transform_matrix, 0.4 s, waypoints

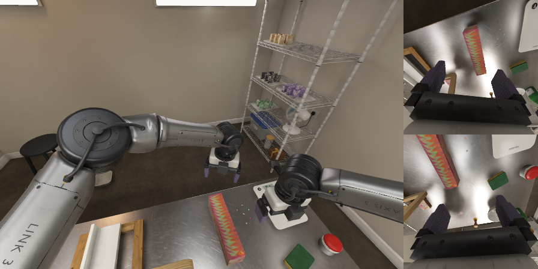R 506 -131 300, 0 0 -100, 43 -91 0, 94. L 606 48 287, -4 3 -100, 6 -100 -3, 94. Base. Camera 243 23 760, 75 21 -63, 27 -96 0
right matrix: 0.905 0.425 0.001 0.506 0.425 -0.905 -0.002 -0.131 0.000 0.002 -1.000 0.300; gripper: 0.094
left matrix: 0.997 0.062 -0.038 0.606 0.063 -0.998 0.030 0.048 -0.036 -0.033 -0.999 0.287; gripper: 0.094
base: 0.000 0.000 0.000

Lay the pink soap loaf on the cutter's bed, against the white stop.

right matrix: 0.875 0.483 -0.001 0.466 0.483 -0.875 -0.002 -0.048 -0.002 0.001 -1.000 0.200
left matrix: 0.897 0.442 -0.004 0.607 0.442 -0.897 0.003 0.049 -0.002 -0.005 -1.000 0.159
